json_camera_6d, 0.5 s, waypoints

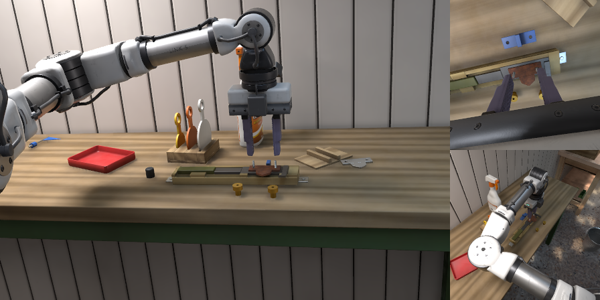R 73 -3 957, 9 93 35, 98 -1 -22, 39. Base. Camera 401, -9 -93 -35
{"arm": {"position": [0.073, -0.003, 0.957], "rotation": [0.200, -0.365, 0.909, 0.975, -0.012, -0.220], "gripper": 0.039}, "base": [0.000, 0.000, 0.000]}

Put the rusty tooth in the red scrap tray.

{"arm": {"position": [0.068, 0.004, 0.933], "rotation": [0.201, -0.361, 0.911, 0.976, -0.010, -0.219], "gripper": 0.039}, "base": [0.000, 0.000, 0.000]}
